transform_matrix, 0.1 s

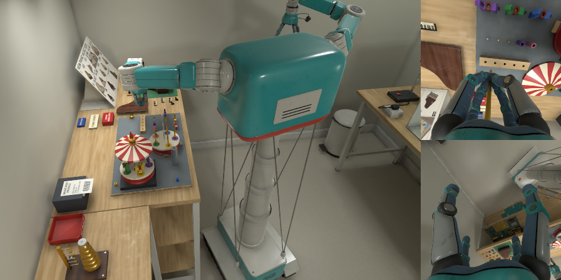R 447 -371 380, 0 0 -100, 0 100 0, 126, tips 0 -73 123, 72 0 123, 0 72 123, -72 0 123. L 525 425 125, 0 0 -100, -80 -59 0, 1, tips 0 5 123, 7 0 123, 0 -9 123, -7 0 124. Base. Camera -811 673 1010, 68 -33 -65, -42 -91 2
right matrix: -1.000 0.000 -0.003 0.447 0.000 1.000 0.001 -0.371 0.003 0.001 -1.000 0.380; gripper: 0.126; thumb: 0.000 -0.073 0.123; index: 0.072 0.000 0.123; middle: 0.000 0.072 0.123; ring: -0.072 0.000 0.123
left matrix: 0.594 -0.805 0.000 0.525 -0.805 -0.594 0.004 0.425 -0.003 -0.003 -1.000 0.125; gripper: 0.001; thumb: 0.000 0.005 0.123; index: 0.007 0.000 0.123; middle: 0.000 -0.009 0.123; ring: -0.007 0.000 0.124
base: 0.000 0.000 0.000

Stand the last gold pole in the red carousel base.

right matrix: -1.000 0.000 -0.003 0.447 0.000 1.000 0.000 -0.371 0.003 0.000 -1.000 0.380
left matrix: 0.706 -0.708 -0.004 0.489 -0.708 -0.706 -0.004 0.424 0.000 0.005 -1.000 0.137; gripper: 0.000; thumb: 0.000 -0.004 0.118; index: -0.004 0.000 0.117; middle: 0.000 0.004 0.116; ring: 0.006 0.000 0.116
